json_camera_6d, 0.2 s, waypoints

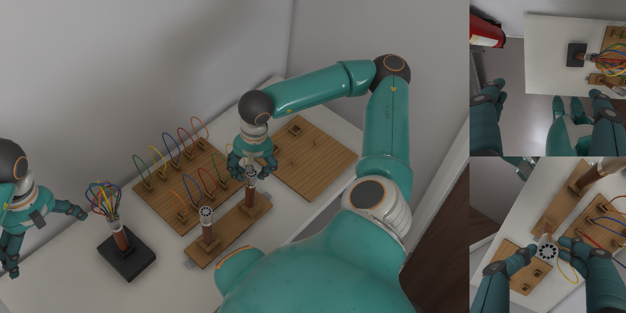R 40 41 1200, -1 60 80, -100 -8 5, 31, tips 0 -25 146, 12 24 146, -12 24 146. L -337 150 894, -2 60 80, 70 -57 44, 126, tips 0 75 145, 12 -74 147, -12 -74 147. Base. Camera 1155, 0 -60 -80
{"right": {"position": [0.040, 0.041, 1.200], "rotation": [-0.092, 0.794, -0.600, -0.996, -0.080, 0.047], "gripper": 0.031, "thumb": [0.000, -0.025, 0.146], "index": [0.012, 0.024, 0.146], "middle": [-0.012, 0.024, 0.146]}, "left": {"position": [-0.337, 0.150, 0.894], "rotation": [-0.717, -0.565, 0.408, 0.697, -0.566, 0.440], "gripper": 0.126, "thumb": [0.000, 0.075, 0.145], "index": [0.012, -0.074, 0.147], "middle": [-0.012, -0.074, 0.147]}, "base": [0.000, 0.000, 0.000]}

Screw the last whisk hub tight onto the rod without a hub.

{"right": {"position": [0.040, 0.041, 1.200], "rotation": [-0.093, 0.794, -0.600, -0.996, -0.081, 0.047], "gripper": 0.023, "thumb": [0.000, -0.020, 0.146], "index": [0.012, 0.019, 0.146], "middle": [-0.012, 0.020, 0.146]}, "left": {"position": [-0.338, 0.150, 0.894], "rotation": [-0.717, -0.565, 0.408, 0.697, -0.566, 0.440], "gripper": 0.126, "thumb": [0.000, 0.075, 0.145], "index": [0.012, -0.074, 0.147], "middle": [-0.012, -0.074, 0.147]}, "base": [0.000, 0.000, 0.000]}
